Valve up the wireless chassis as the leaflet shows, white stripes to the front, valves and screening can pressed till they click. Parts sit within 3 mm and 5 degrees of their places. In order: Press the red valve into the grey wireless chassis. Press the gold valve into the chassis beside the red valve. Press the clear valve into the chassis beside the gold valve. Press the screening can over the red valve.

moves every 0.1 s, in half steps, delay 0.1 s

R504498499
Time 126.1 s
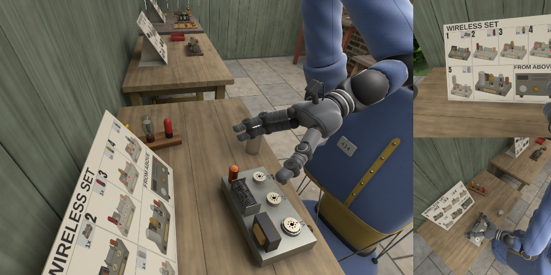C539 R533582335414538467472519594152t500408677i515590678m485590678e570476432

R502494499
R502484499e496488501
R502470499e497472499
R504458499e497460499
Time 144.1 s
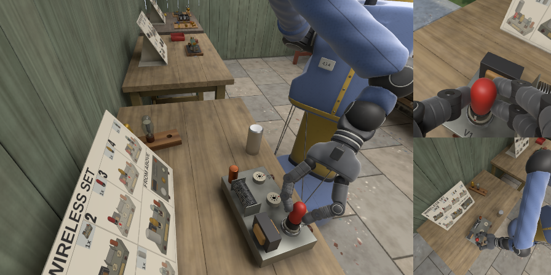C539 R558616321445566449430498572021t500478676i515520678m485521678e547497430

R502518499
R502522499e500512492
R502500499500500500500m500475490e497504499
hold
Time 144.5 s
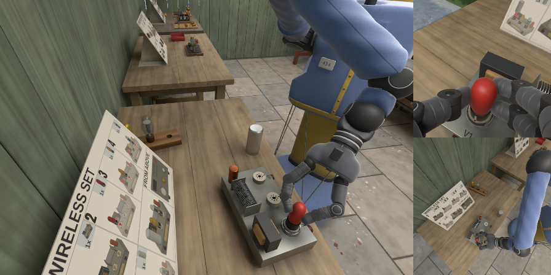C539 R558616321445565449431498572021t500478676i515520678m485521678e547497430

hold
R504498501
hold
hold
R504496501
R504492501
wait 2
R504496501500500500500t500516494i500488496m500487496
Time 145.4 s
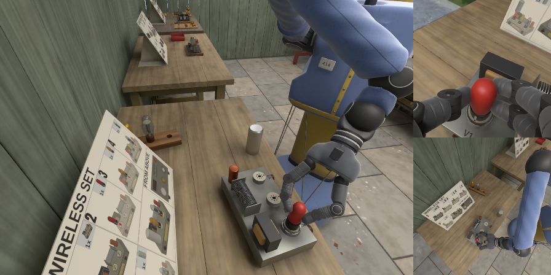C539 R558616321445566449431498572021t500478676i515521678m485522678e547497430

R504498501t500499500i500499500m500499500
R504496501t500498500i500501500m500501500
R504494501t500498500i500502500m500502500
R504494499t500497499i500503499m500503499
Rt500492500i500508499m500508499
Rt500492500i500511499m500510499
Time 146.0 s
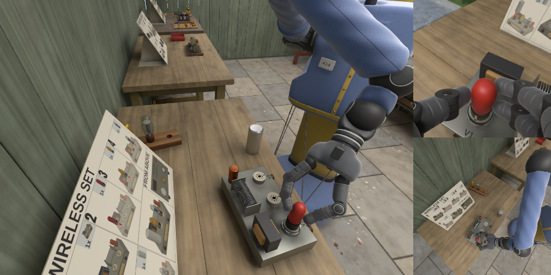C539 R559616321445566449431498572027t500475676i515524678m485525678e547497431

Rt500494501i500509500m500507500
Rt500497501i500504501
hold
R501498502t500499500i500499500
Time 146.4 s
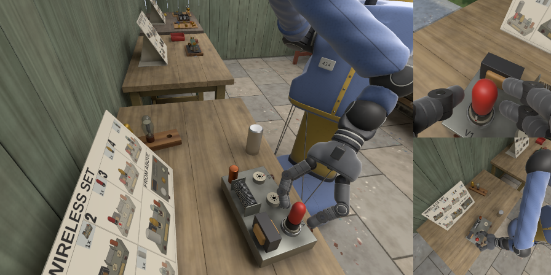C539 R559616320445566449431498572045t500466677i515534678m485533678e547497430

hold
hold
hold
R513484508
R521468521t500495500i500505500m500504500
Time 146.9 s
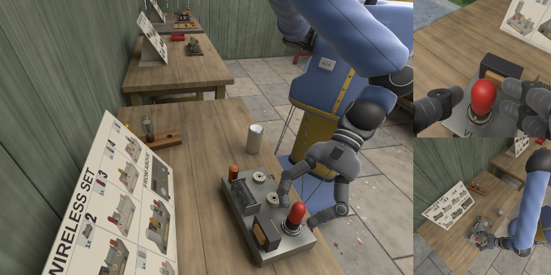C539 R558616321445566449430498572045t500466676i515533678m485533678e547497431

R516452537t500493500i500507500m500507500
R501446550
R467452561499496498500
R432462565496494495500e419474596
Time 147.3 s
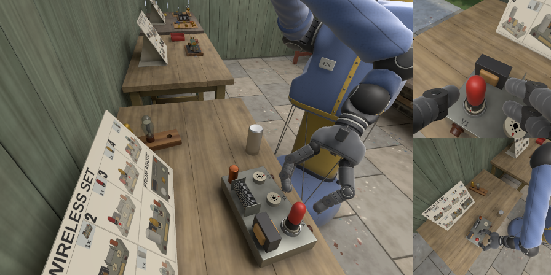C539 R561607328445566448430498572056t500460676i515539678m485539678e546490436

R417474564493492492500e414474613
R420476559491490492500e407488619
R426480557492488494500e400506623
R422480558490488495500
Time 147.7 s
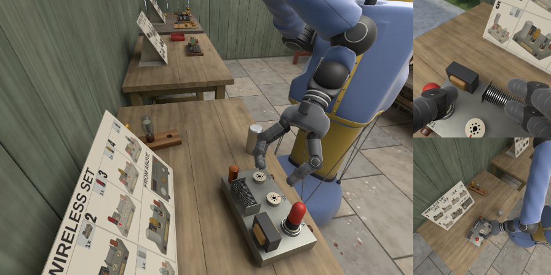C539 R545601341451565442426504568058t500459676i515540678m485540678e529484459

R416482560491488499500
R410484562494490500500
R408486562495492504500e425536630
R412488559499494509500e443530614
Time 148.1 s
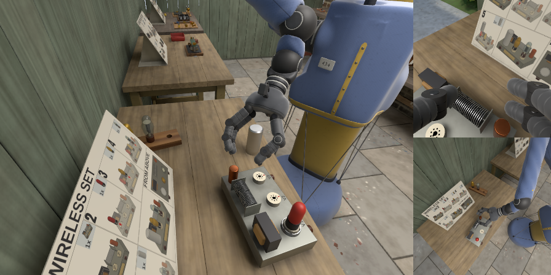C539 R527597353457562435421509561059t500459676i515540678m485540678e509489487

R411492557504496511500e456528600
R408498556507498515500e467524584
R404504555509500516500e476520570
R405508553512502517500e469536562
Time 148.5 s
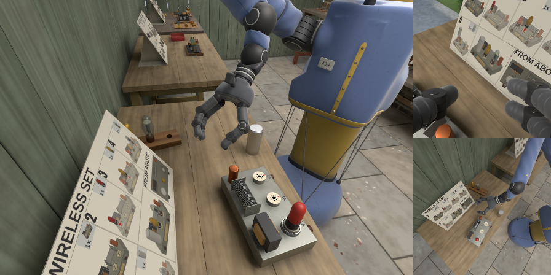C539 R506596366454560434419502558059t500459676i515540678m485540678e500494508

R407510552513502515500e467546561
R405512553516502512500e460564561
R409510549523502505500e469552554
R418508545530502495500e487522533
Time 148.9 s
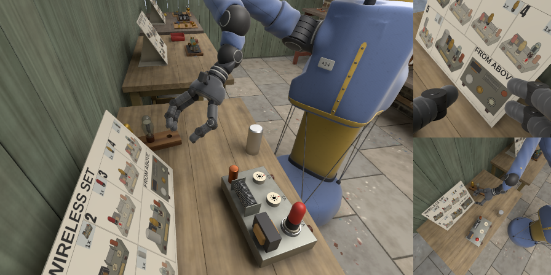C539 R485599377448561440419488558059t500459676i515540678m485540678e493502522

R428502537534500487500e500498515
R437498532534500483500e504492499
R441500531535500479500e505492488
R440502529533498477500e504494478
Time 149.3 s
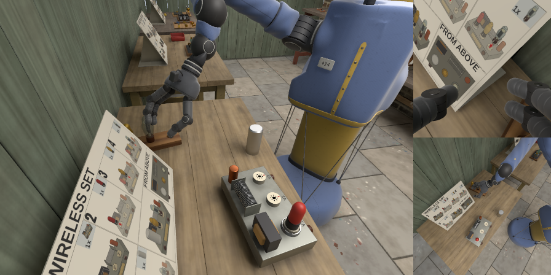C539 R469601386453576455418481554059t500459676i515540678m485540678e492504526

R440500529532498475500e503494470
R441500531532498475500e504496459
R441500531530498474500e505500448
R442502531527496473500
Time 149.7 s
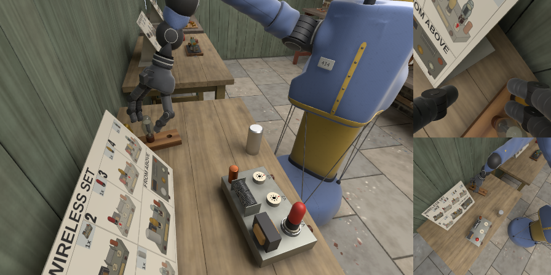C539 R456602393469592474413484548059t500459676i515540678m485540678e493502521

R441504531527496473500e510498424
R441504531525498473500e516496409
R442504529522498476500
R444506530516498483500
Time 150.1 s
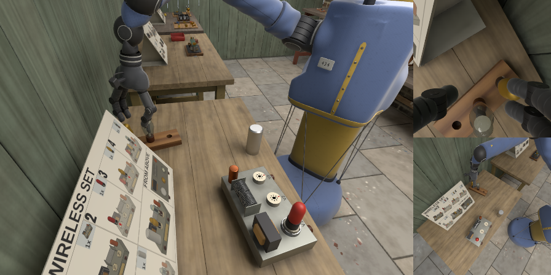C539 R443604400490599492410495543059t500459676i515540678m485540678e495501507

R450510528509498489500
R465512521505500496500
R481512514
R495504506503500501500
